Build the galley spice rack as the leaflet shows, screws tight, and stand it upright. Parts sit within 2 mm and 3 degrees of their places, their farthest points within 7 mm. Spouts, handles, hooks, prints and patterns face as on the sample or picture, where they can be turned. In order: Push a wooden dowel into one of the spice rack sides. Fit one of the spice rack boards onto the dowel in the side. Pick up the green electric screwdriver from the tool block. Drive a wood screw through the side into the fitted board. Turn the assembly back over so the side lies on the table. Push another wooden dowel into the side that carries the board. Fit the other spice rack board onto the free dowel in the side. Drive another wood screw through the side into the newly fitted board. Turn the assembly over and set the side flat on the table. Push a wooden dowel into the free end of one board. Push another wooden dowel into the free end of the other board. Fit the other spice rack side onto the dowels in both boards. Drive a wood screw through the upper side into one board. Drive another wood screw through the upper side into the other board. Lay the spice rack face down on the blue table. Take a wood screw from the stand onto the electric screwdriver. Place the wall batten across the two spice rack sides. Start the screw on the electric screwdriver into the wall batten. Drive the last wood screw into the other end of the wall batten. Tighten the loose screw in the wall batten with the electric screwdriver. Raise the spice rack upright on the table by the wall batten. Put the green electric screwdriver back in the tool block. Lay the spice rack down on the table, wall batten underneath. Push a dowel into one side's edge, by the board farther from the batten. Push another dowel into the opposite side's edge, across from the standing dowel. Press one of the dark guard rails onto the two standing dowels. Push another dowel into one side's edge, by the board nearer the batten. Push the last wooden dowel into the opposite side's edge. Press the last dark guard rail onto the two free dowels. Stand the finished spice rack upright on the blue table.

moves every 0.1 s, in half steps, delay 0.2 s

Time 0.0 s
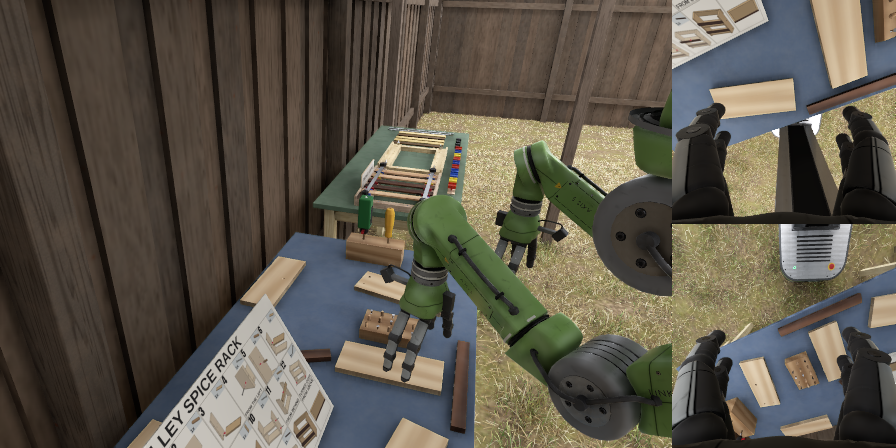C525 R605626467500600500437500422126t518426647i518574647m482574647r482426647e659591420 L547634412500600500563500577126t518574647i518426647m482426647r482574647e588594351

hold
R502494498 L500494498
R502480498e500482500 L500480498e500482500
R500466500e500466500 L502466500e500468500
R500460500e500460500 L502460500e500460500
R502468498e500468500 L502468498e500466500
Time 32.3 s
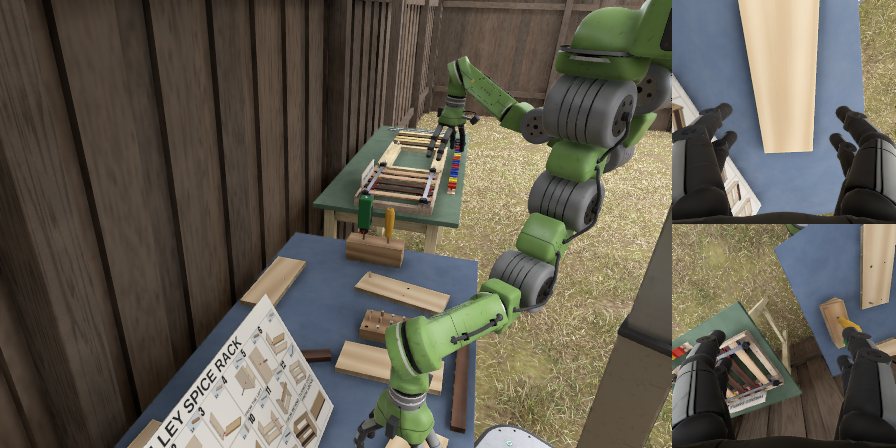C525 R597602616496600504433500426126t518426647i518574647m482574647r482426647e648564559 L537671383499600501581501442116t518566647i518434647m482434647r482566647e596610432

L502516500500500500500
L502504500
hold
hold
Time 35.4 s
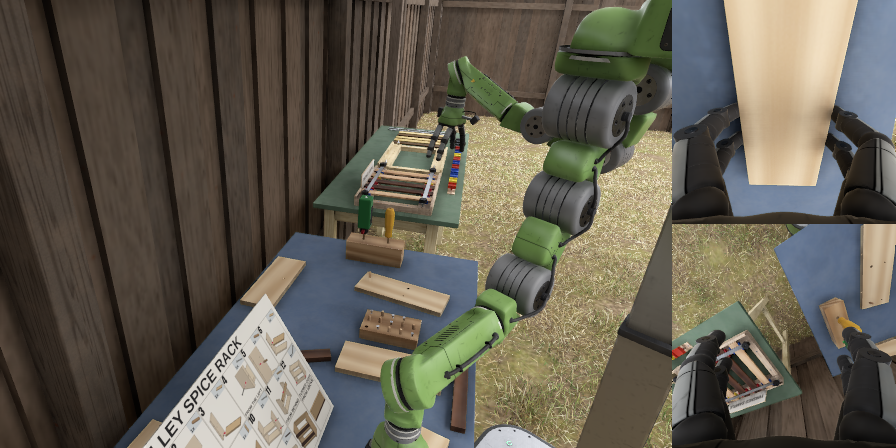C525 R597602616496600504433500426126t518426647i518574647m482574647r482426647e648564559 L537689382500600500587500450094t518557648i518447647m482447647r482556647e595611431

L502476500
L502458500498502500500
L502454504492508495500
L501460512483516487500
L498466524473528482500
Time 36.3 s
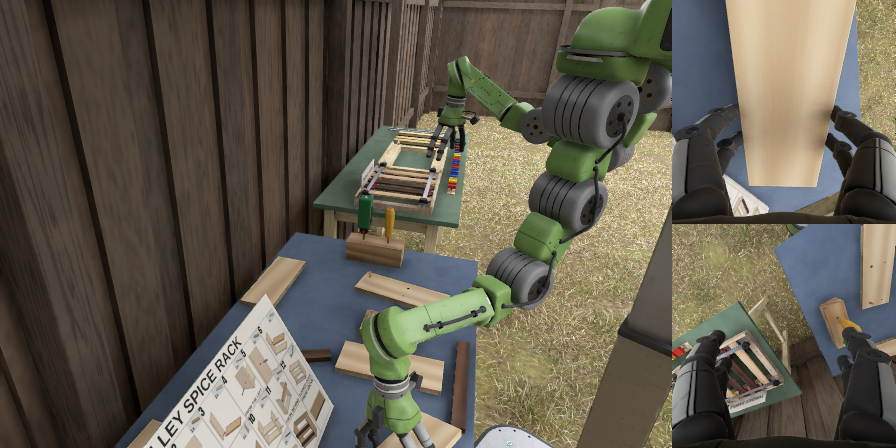C525 R597602616496600504433500426126t518426647i518574647m482574647r482426647e648564559 L537677387511597477572476435094t518557648i518447647m482447647r482556647e597611437

L496474579464538475500
L496476583464540477500
L494476585464540477500
L495478589464540477500
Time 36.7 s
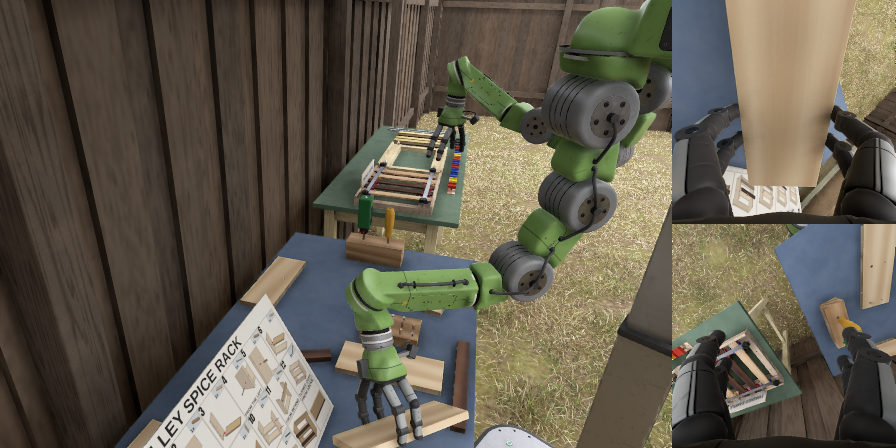C525 R597602616496600504433500426126t518426647i518574647m482574647r482426647e648564559 L535671403517583447545446429094t518556648i518447647m482446647r482556647e601612445

L493478589462540477500
L491480589462540479500
L489482589464540479500
L487482589464540479500
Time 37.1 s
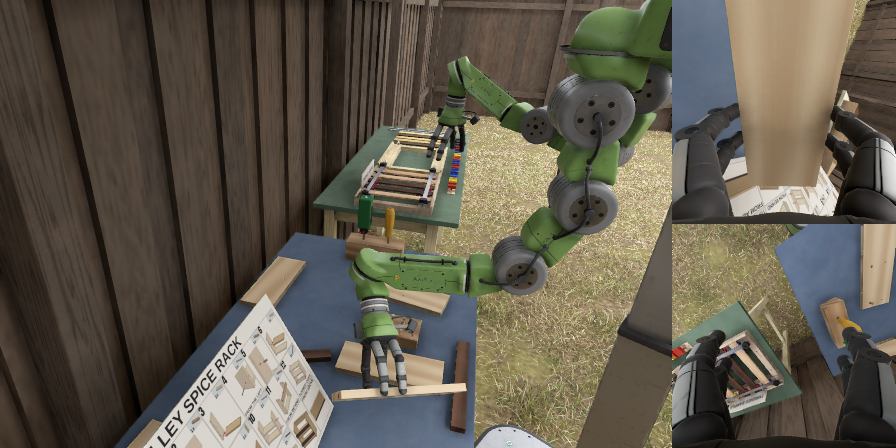C525 R597602616496600504433500426126t518426647i518574647m482574647r482426647e648564559 L534667421510562422514422439094t518556648i518447647m482446647r482556647e601612450

L487484587462538479500
L485486587462538479500
L485488587462538479500
L485490587462540479500
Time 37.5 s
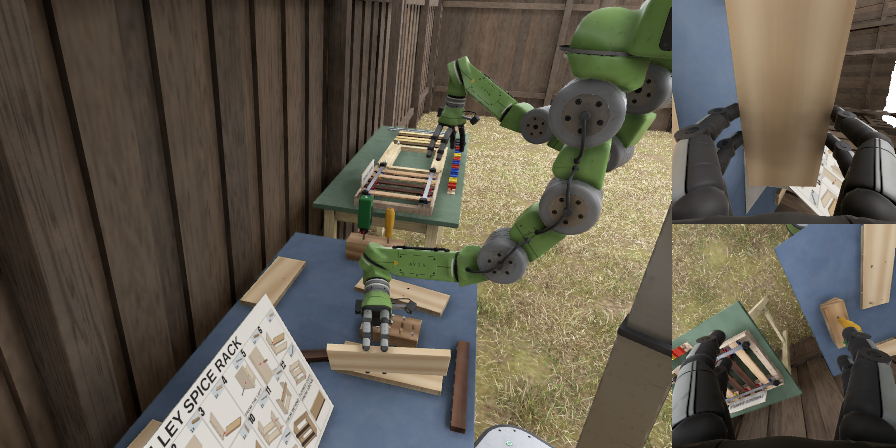C525 R597602616496600504433500426126t518426647i518574647m482574647r482426647e648564559 L531663437495541409490409459094t518556648i518447647m482446647r482556647e597611458

L487492589462538479500
L491490589460538479500
L493488589460540481500
L499488586462540481500
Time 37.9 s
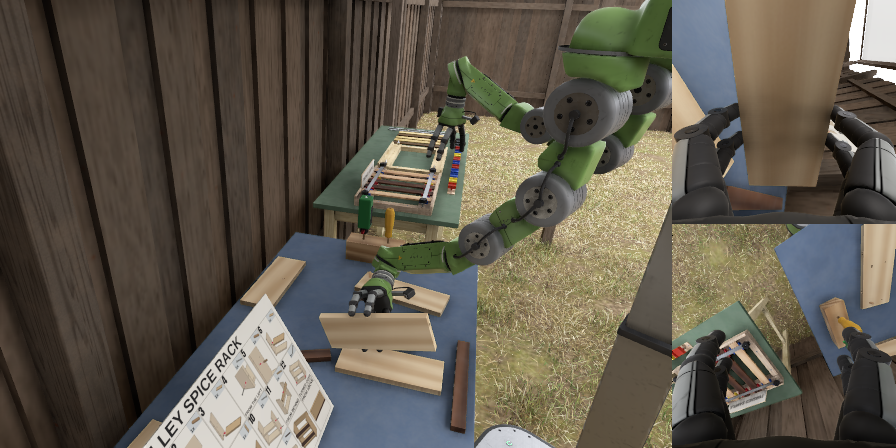C525 R597602617496600504433500426126t518426647i518574647m482574647r482426647e648564559 L526660459469514406467406497094t518556648i518447647m482446647r482556647e591608470

L503484586464540479500
L507482586464540479500
L509484586464540479500e526494530
L513488587466542479500e534502519
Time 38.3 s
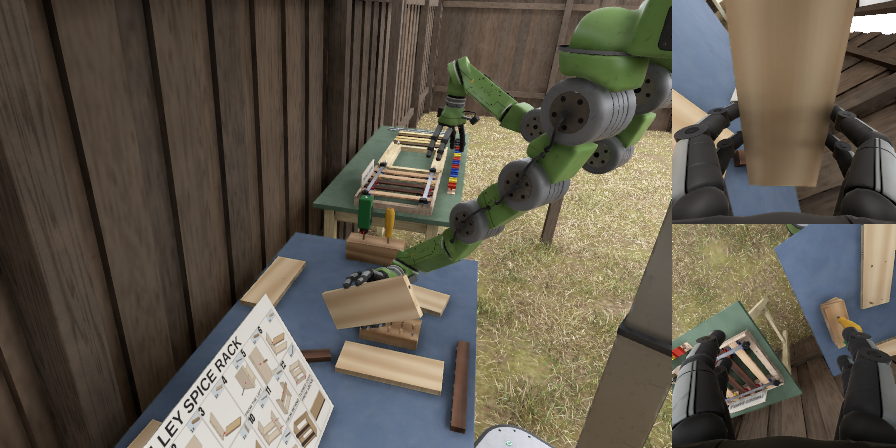C525 R597602617496600504433500426126t518426647i518574647m482574647r482426647e648564559 L525657478443495418458416535094t518556648i518447647m482446647r482556647e589603485

L515490589464542479500e537504513
L517490595464542479500e535502509
L517492597464540479500e539514491
L519490597462540481500e540520477
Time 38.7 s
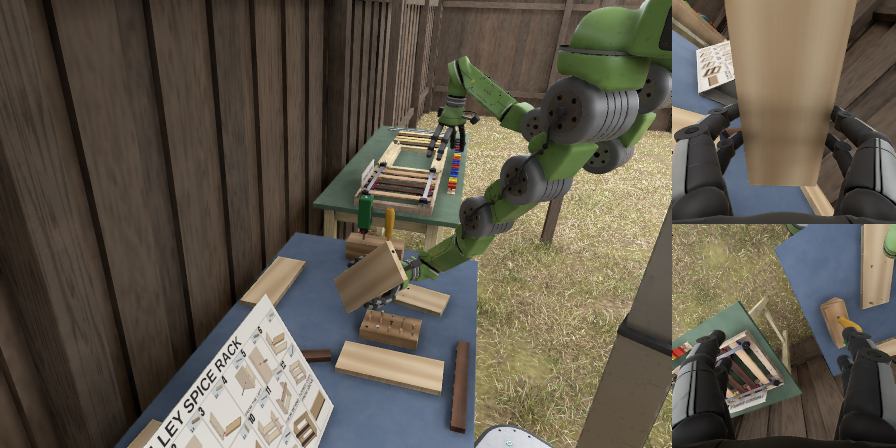C525 R597602617496600504433500426126t518426647i518574647m482574647r482426647e648564559 L527655499420486442462436567094t518556648i518447647m482446647r482556647e595603490

L519488597460540481500e536520471
L518488599462542481500e530514472
L517490597463542483500
L515492591465538485500
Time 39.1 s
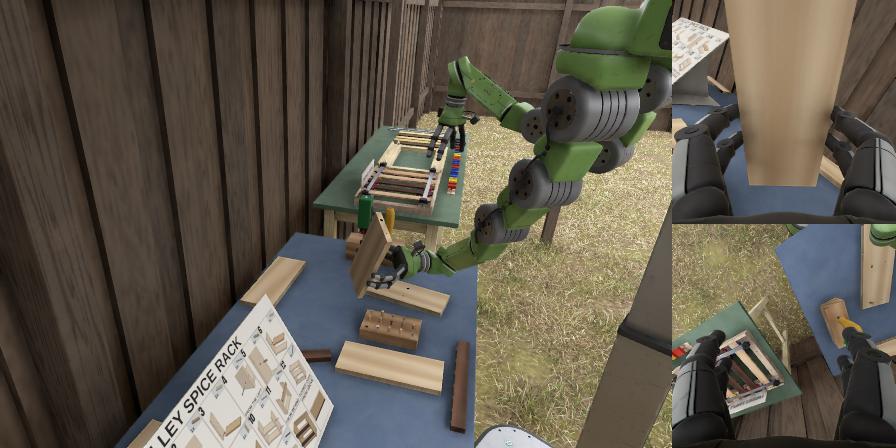C525 R597602617496600503433500426126t518426647i518574647m482574647r482426647e648564559 L531653521405487471478463590094t518556648i518447647m482446647r482556647e604606487

L512496583469534484500
L510496573475530486500
L509496560479524490500
L506496546485518493500
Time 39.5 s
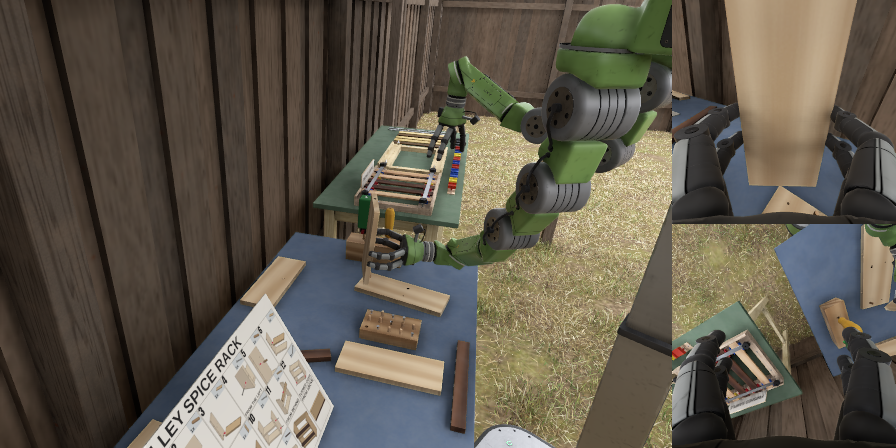C525 R597602617496600503433500426126t518426647i518574647m482574647r482426647e648564559 L534653541400495500500489599094t518556648i518447647m482446647r482556647e608607483

L504498532490514495500
L503498516
hold
L500496498500502500500
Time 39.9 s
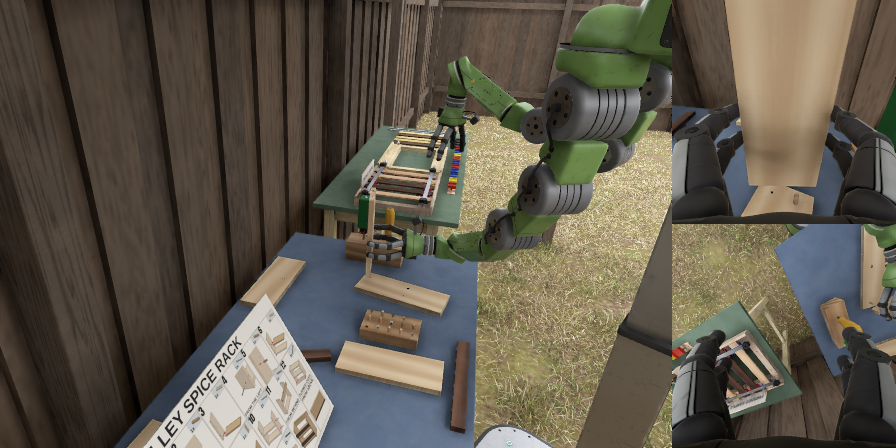C525 R597602617496600503433500426126t518426647i518574647m482574647r482426647e648564559 L535653550401500511511499599094t518556648i518447647m482446647r482556647e609607482

hold
hold
hold
hold
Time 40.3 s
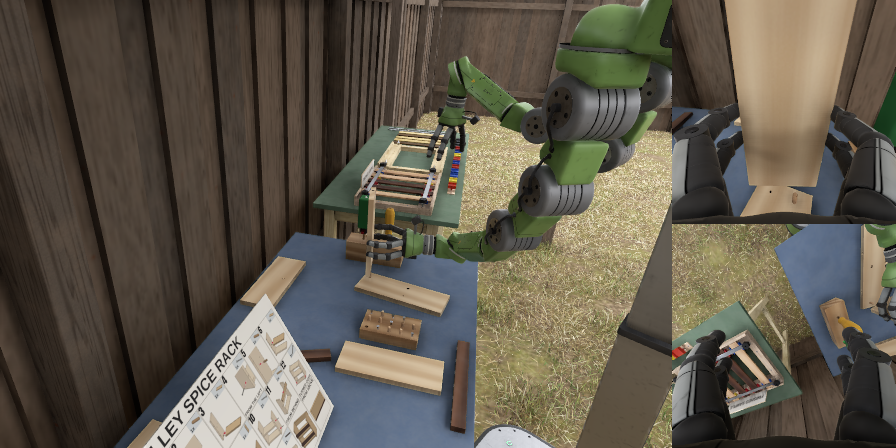C525 R597602617496600503433500426126t518426647i518574647m482574647r482426647e648564559 L535653551401500513513500599094t518556648i518447647m482446647r482556647e609607481

L500498494
L498498494
hold
hold
hold
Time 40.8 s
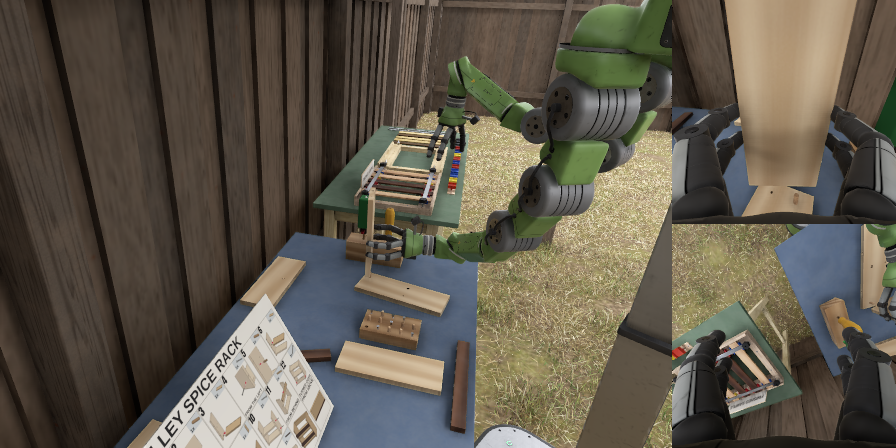C525 R597602617496600503433500426126t518426647i518574647m482574647r482426647e648564559 L535653551401500513513500599094t518556648i518447647m482446647r482556647e609607481

L502498496500510502500
L502498494502520502500
L501500490502530502500
L499502490502534502500
L499512490500534502500
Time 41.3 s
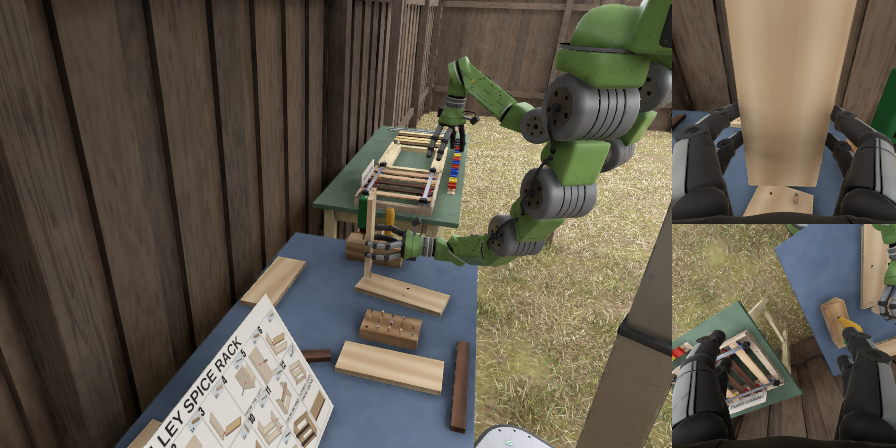C525 R597602617496600503433500426126t518426647i518574647m482574647r482426647e648564559 L535653551402500518518500598094t518556648i518447647m482447647r482556647e609609476

L500520494500530502500
L502526496500518502500
L502526498500508502500
L500520500
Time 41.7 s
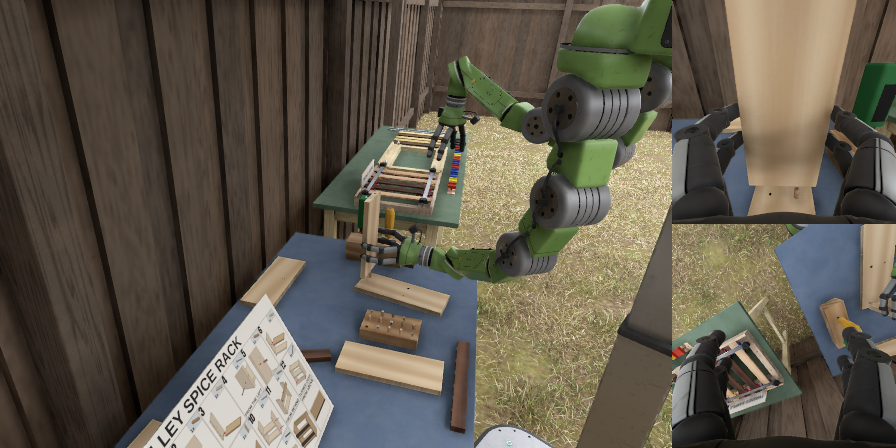C525 R597602616496600504433500426126t518426647i518574647m482574647r482426647e648564559 L535655550409499542542499591094t518556648i518447647m482446647r482556647e610612463

L500514498
L502506498
hold
hold
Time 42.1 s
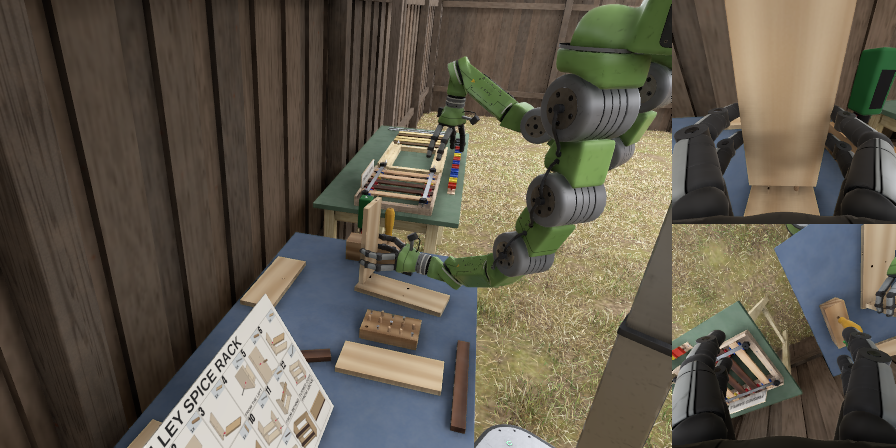C525 R597602617496600503433500426126t518426647i518574647m482574647r482426647e648564559 L535660551411498545545499589094t518556648i518447647m482446647r482556647e609613465

hold
L502504496t500482500i500530498m500530498r500466498
Lt500494501i500510501m500510501r500488501
L502500496500500500500t500501500i500499500m500499500r500501500
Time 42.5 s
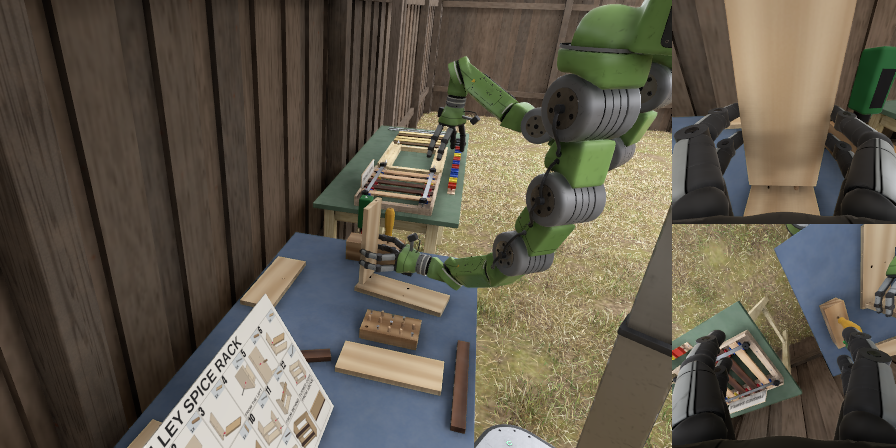C525 R597602617496600504433500426126t518426647i518574647m482574647r482426647e648564559 L535660550411498545545499589094t518556648i518447647m482447647r482556647e609613465

L502498496t500501500i500499500m500499500r500501500
Lt500502500i500498500m500498500r500502500
L502496498t500502500i500498500m500498500r500502500
Lt500505500i500494500m500494500r500505500
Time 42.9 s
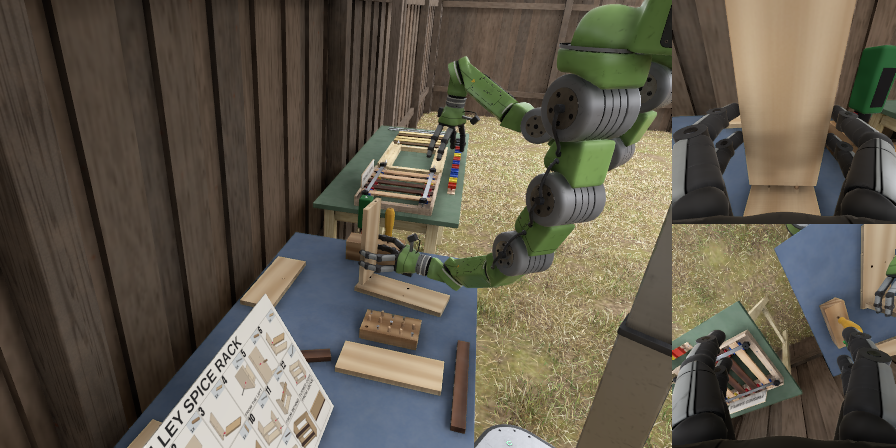C525 R597602617496600503433500426126t518426647i518574647m482574647r482426647e648564559 L535661550411498545545499589098t518559647i518445647m482444647r482558646e609613465

L502492498t500506499i500492500m500492500r500508500
L502478498i500493500m500493500r500505500
L500460498
L500440498
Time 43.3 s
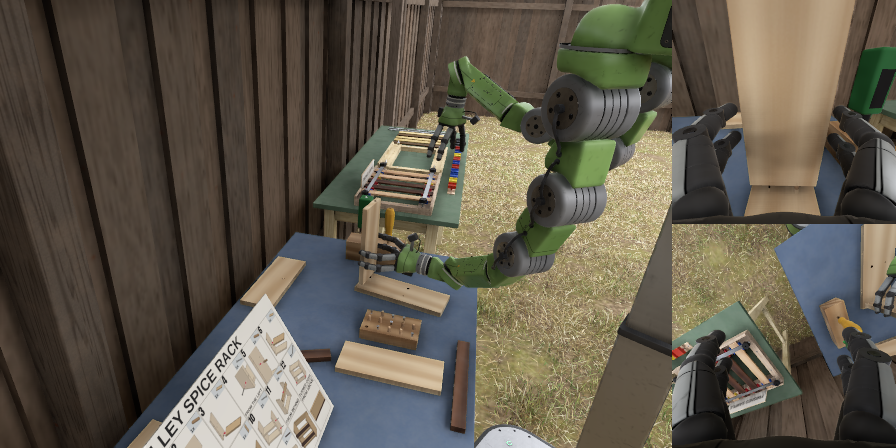C525 R597602617496600503433500426126t518426647i518574647m482574647r482426647e648564559 L535660550411498545545499589108t518563647i518440647m482439647r482563647e609613465

L500424498
L502408498t500499500
L502398498t500499500
L502394498
